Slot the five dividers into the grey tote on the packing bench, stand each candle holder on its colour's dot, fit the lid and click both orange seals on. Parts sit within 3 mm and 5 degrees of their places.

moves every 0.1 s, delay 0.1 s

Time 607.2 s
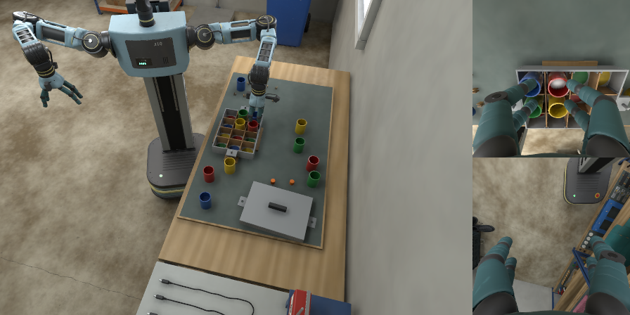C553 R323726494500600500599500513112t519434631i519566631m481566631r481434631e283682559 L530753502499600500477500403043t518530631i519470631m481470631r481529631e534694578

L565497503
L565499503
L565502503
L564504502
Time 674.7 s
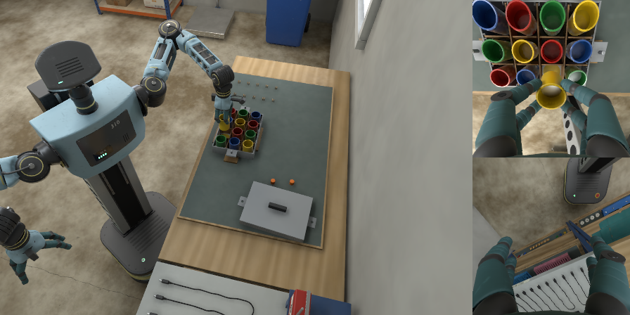C553 R363725330500600500567500574112t519434631i519566631m481566631r481434631e291682352 L488747491500600500478500402026t519521630i519479631m481479631r481521631e436683545

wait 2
L499509500
L499520500500501500500
L499532500e506503500
L499536501
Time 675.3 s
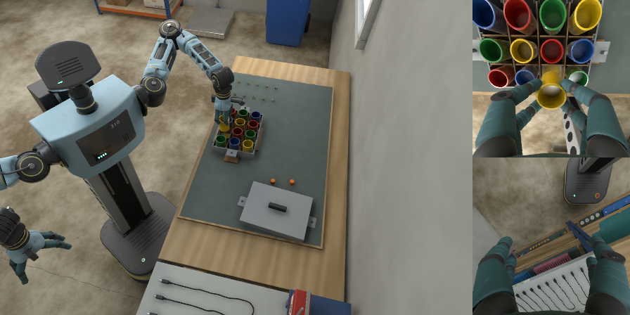C553 R363726330500600500567500574112t519434631i519566631m481566631r481434631e291682352 L488750491500600500478500403026t519521630i519479631m481479631r481521631e436683545

L499535501
L499529500
L499519500
L499511500t500493498i500512496m500512496r500488496
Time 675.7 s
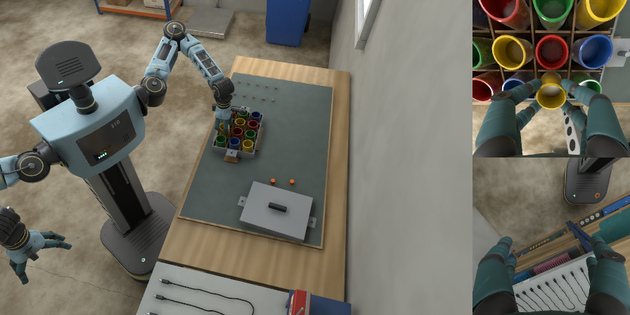C553 R364725330500600500567500574112t519434631i519566631m481566631r481434631e291682352 L488763491500600500477500403026t519521630i519479631m481479631r481521631e440684545

Lt500498499i500504499m500504499r500496499
L500500500t500501500i500499500m500499500r500501500
Lt500503500i500497500m500497500r500503500
Lt500504500i500496500m500496500r500504500
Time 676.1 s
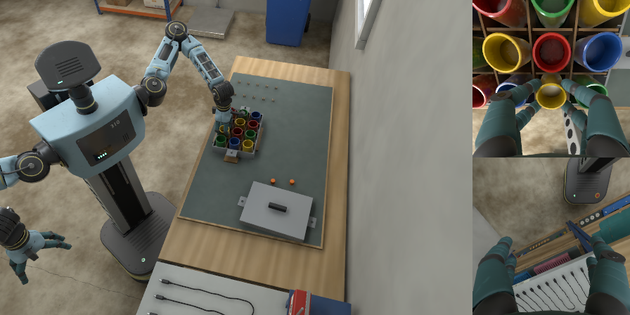C553 R363726330500600500567500574112t519434631i519566631m481566631r481434631e291682352 L488765491500600500477500403028t519522630i519478631m481478631r481522631e440684544

hold
Li500497500
Lm500498500
L499498500t500501500r500501500
L499490500i500499500r500501500
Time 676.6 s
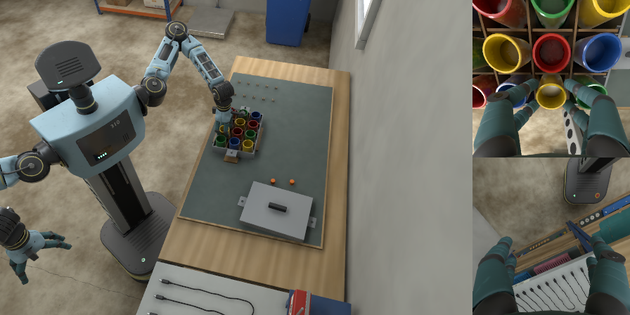C553 R363726330500600500567500574112t519434631i519566631m481566631r481434631e291682352 L488765491500600500477500403037t519526630i519474631m481474631r481526631e441684544

L502481498t500501501
L513475486
L524475473500499500500t499496500i500504500m500504500r500496500
L535482461t499497499i500505499m500505499
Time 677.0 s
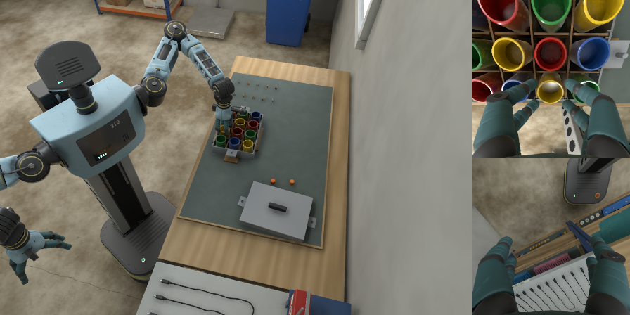C553 R363725330500600500567500574112t519434631i519566631m481566631r481434631e291682352 L491758488500600500477500403038t519527631i519473631m481473631r481527631e444685544

L540489456499498500500t500496500i500504500m500503500
L542495453t500497499i500505499m500505499r500495499
L541498453t500501500i500499500m500499500r500500501
L541500453500499499500t500497499i500506499m500506499r500494499
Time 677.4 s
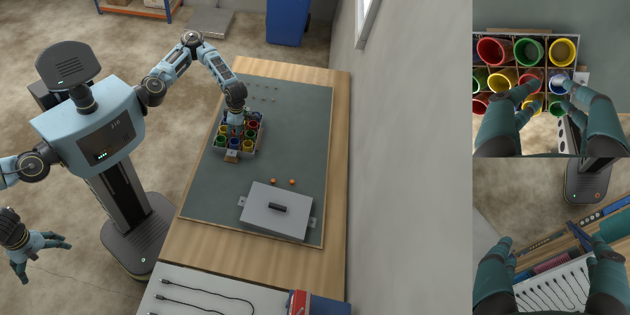C553 R364726330500600500567500574112t519434631i519566631m481566631r481434631e291682352 L503754475499600500479500402030t519523631i519477631m481477630r481523631e460692537

L541500453500498499500t500500501i500499501m500499501r500501501
L541500453t500500501
L542500453
L541500453500499499500r500502500e533521444
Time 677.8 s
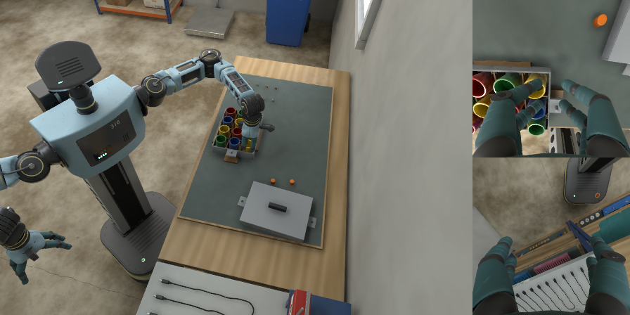C553 R364726330500600500567500574112t519434631i519566631m481566631r481434631e291682352 L519754456499600500481500402029t518523631i519478631m481478631r481522631e480706518

L541500453
L542500453500498498500
L541501453
L540503455
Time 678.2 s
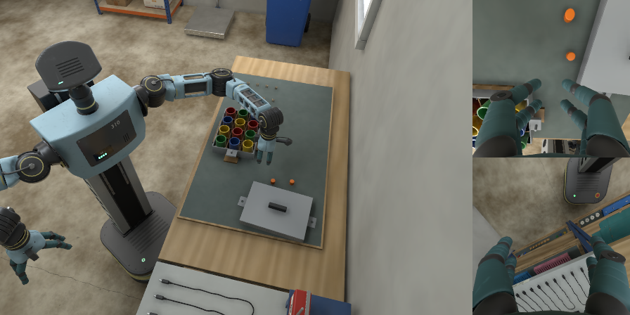C553 R364726330500600500567500574112t519434631i519566631m481566631r481434631e291682352 L532754441498600500482500402030t518523631i519478631m481477631r481523631e487710502

L537505458500499498500
L529508468
L520510479
L510508490
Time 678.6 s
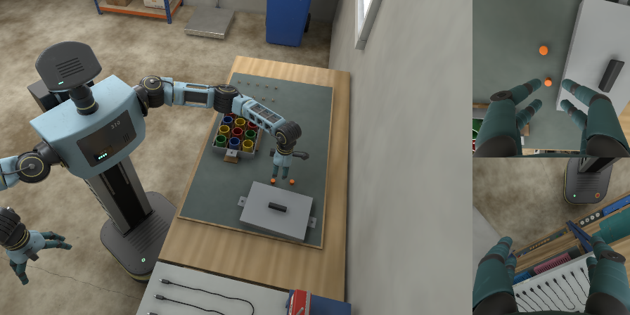C553 R364726329500600500567500574112t519434631i519566631m481566631r481434631e291682352 L546757425498600500484500401030t518523631i519477631m481477631r481523631e491710476

hold
hold
hold
L500500501
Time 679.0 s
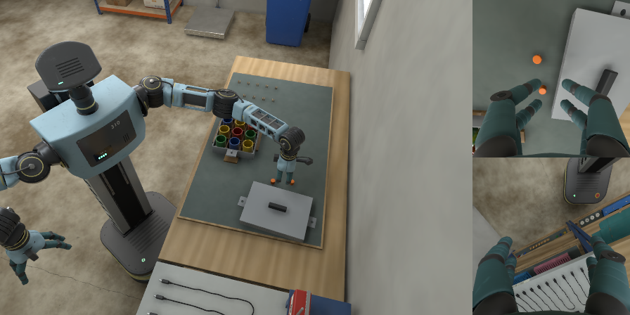C553 R363726330500600500567500574112t519434631i519566631m481566631r481434631e291682353 L547758423500600500484500401030t518523631i519477631m481477631r481523631e490710474

hold
hold
B500500499
B499500489
B498501472
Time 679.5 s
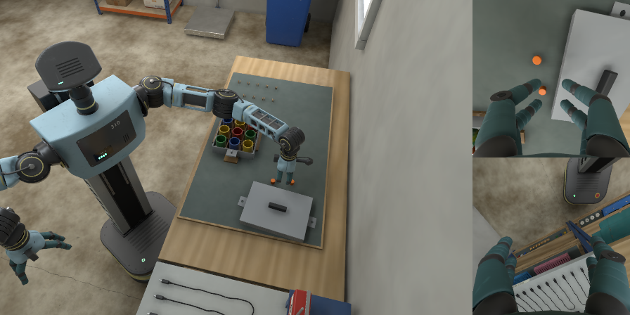C553 R363726330500600500567500574112t519434631i519566631m481566631r481434631e291682353 L548758423500600500483500401030t518523631i519477631m481477631r481523631e490710474

B498501456
B498501451
B498501457
B498501473
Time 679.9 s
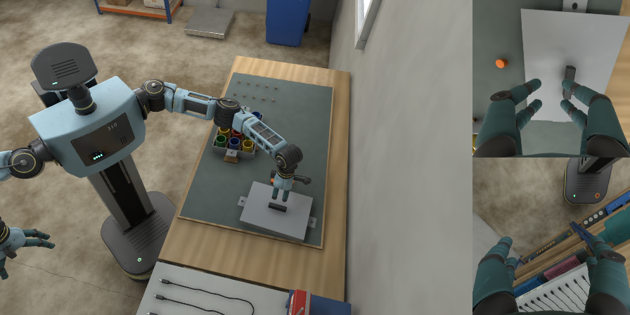C553 R348726332500600500576500565112t519434631i519566631m481566631r481434631e281682363 L543758401500600500471500404030t518523631i519477631m481477631r481523631e492710461

hold
hold
hold
hold
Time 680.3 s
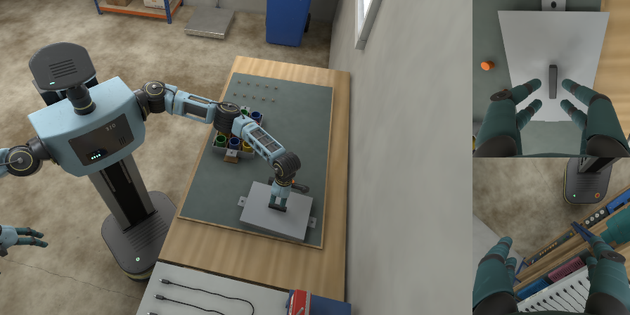C553 R344725334500600500578500563112t519434631i519566631m481566631r481434631e276682368 L541758397500600500468500405030t518523631i519477631m481477631r481523631e493710456

hold
hold
hold
hold
L499510499
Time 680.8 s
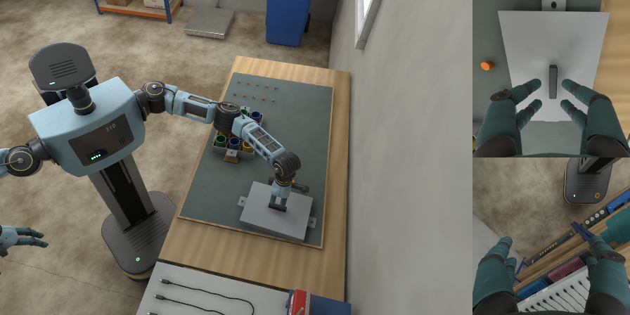C553 R344726333500600500578500563112t519434631i519566631m481566631r481434631e277682368 L541758397500600500468500405030t518523631i519477631m481477631r481523631e493710456

L499520497
L499526498
L499525499t500495500i500506500m500505500r500495500
L499519501
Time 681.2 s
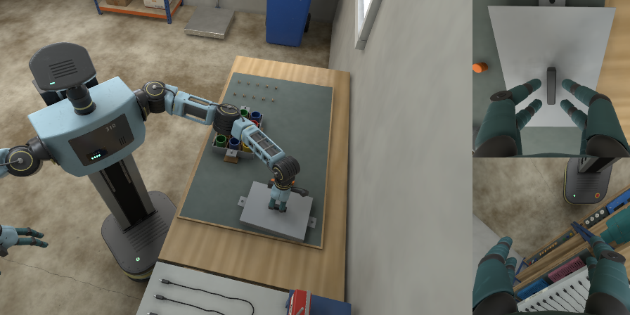C553 R344726333500600500578500563112t519434631i519566631m481566631r481434631e277682367 L541764396500600500468500405030t518523631i519477631m481477631r481523631e492712455

L499511501t500495500m500505500r500495500
L499505501t500495500i500506500m500505500r500495500
Lt500495500i500506500m500505500r500495500
Lt500495500i500506500m500505500r500495500
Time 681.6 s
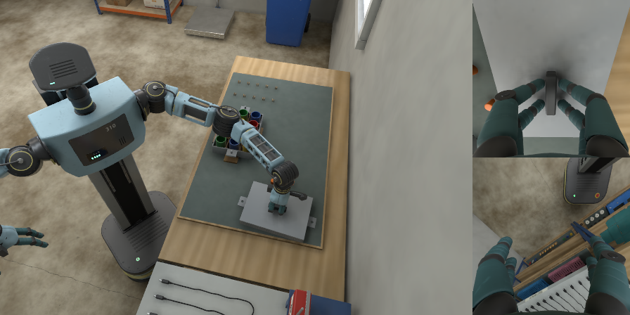C553 R344726333500600500578500563112t519434631i519566631m481566631r481434631e277682368 L541769396500600500468500405018t518517631i519484631m481483631r481518631e492714455

Li500500499m500505500r500495500
Lt500495498i500508497m500507498r500493498
Lt500485493i500523489m500521490r500479490
Lt500477488i500535479m500534479r500467480
Lt500475486i500538475m500536475r500464476
Lr500465477
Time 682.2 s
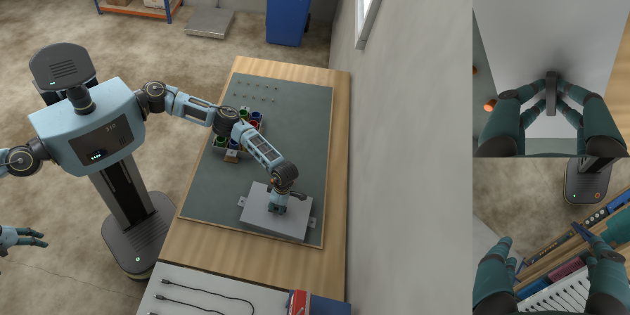C553 R344726333500600500578500563112t519434631i519566631m481566631r481434631e277682368 L541769396500600500468500405009t518513630i519487631m481487631r481513631e492714455

Lm500535476
hold
L499498501
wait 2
L499488503
L498477505500499500500
L494463515500494500500
L490456525500488500500
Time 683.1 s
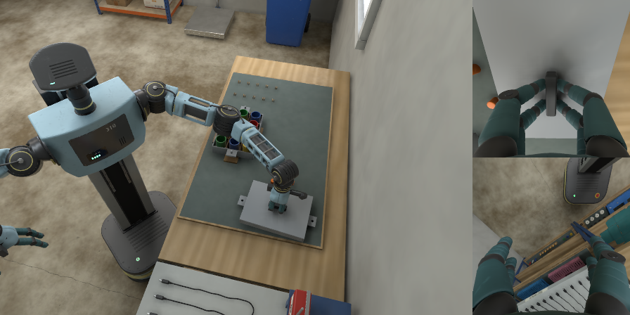C553 R344726333500600500578500563112t519434631i519566631m481566631r481434631e277682368 L541765397500600500469500405009t518513630i519487631m481487631r481513631e493712458

L486459536500483500500
L483469543500480500500
L482481547500478501500
L482488548500477501500
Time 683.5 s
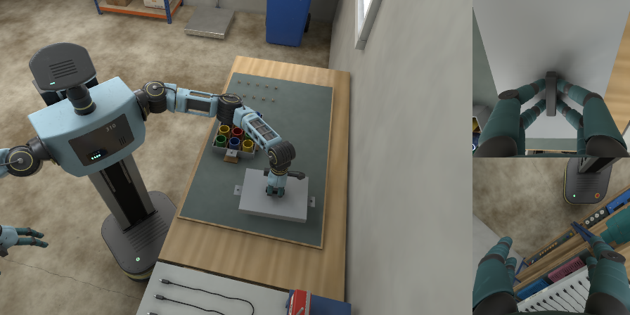C553 R344726334500600500578500563112t519434631i519566631m481566631r481434631e277682368 L536752409501600500488500401009t518513630i519487631m481487631r481513631e495710475

L481494548500477501500
L481497547500477501500
L481498547500477501500
L481499547500477501500
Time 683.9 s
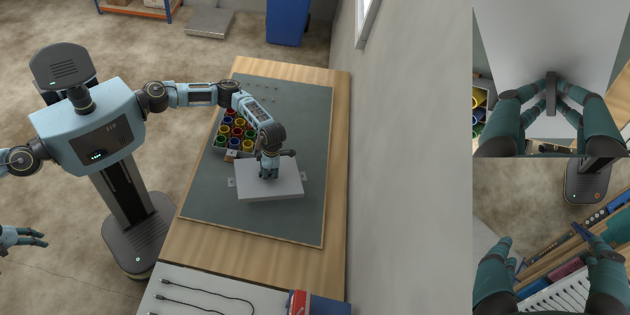C553 R344726334500600500578500563112t519434631i519566631m481566631r481434631e277682367 L531750423501600499513499401009t518513630i519487631m481487631r481513631e493709489

L481499547500477501500
L481499547500477501500
L481499548500477501500
L481499548500477501500
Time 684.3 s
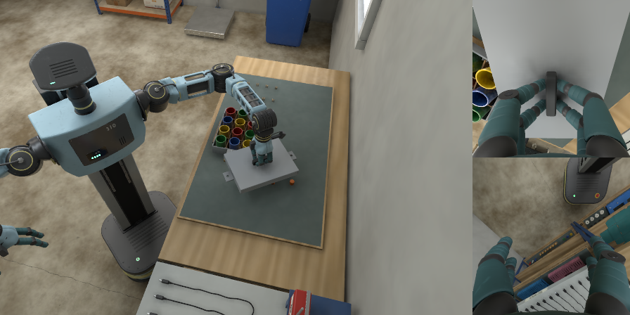C553 R344725334500600500578500563112t519434631i519566631m481566631r481434631e277682367 L524750441501600499543499410009t518513630i519487631m481487631r481513631e484701510

L481499547500477501500
L482498547500477501500
L482499547501478501500
L482499547501478501500e463479528
